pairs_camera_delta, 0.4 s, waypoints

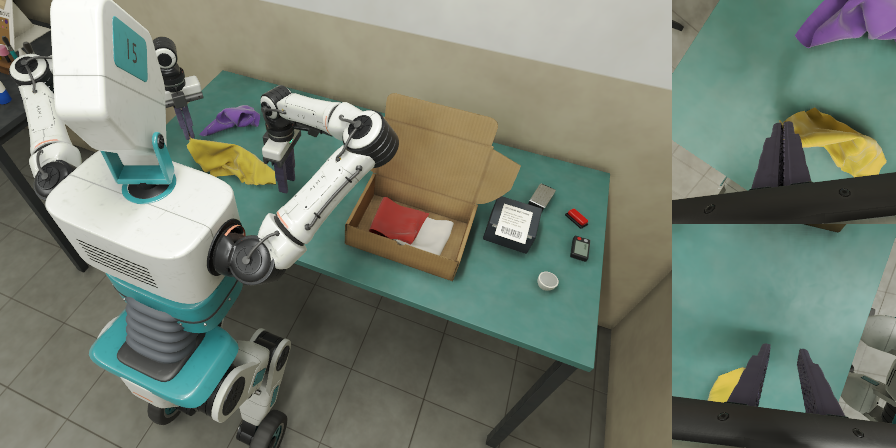R -132 -113 1260, 0 63 77, -34 73 -59, 37. L -431 -265 1371, 0 64 77, 90 -33 27, 2. Base. Camera 1018, 1 -63 -77

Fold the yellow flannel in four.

R: position x=-44 y=-15 z=+17 rotation rx=+0.3 ry=-0.7 rz=-0.3 | L: position x=-20 y=+11 z=+25 rotation rx=+0.1 ry=-0.1 rz=+0.0 grip=-2 | base forward=+0 left=+0 turn_left=+0.0
